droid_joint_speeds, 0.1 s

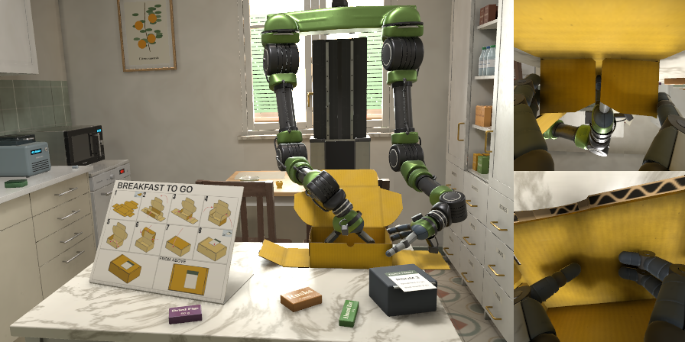R joints -20 13 76 39 -74 108, 520 17 863, 1 2 -100, -6 -100 -2, 48, tips 0 -33 130, 12 32 131, -12 32 130. L joints 16 2 77 74 -63 156, 510 126 906, -2 -88 -47, 100 -5 6, 126, tips 0 88 137, 12 -85 139, -12 -86 138. Torso joints 740. Base. Camera 1841 -29 1381, -97 -16 -18, -16 99 -4

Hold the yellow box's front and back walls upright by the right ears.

[0.00, 0.00, 0.00, 0.00, 0.00, 0.00, 0.60, 0.000, 0.000, 0.000, 0.000, -0.010, 0.000, 0.000, 0.000, 0.000, 0.00, 0.00, 0.00, 0.00, 0.00, 0.00, 0.00, 0.000, 0.000, 0.000, 0.000, 0.029, 0.010, 0.000, 0.000, 0.000, 0.000, 0.000, 0.000, 0.00]
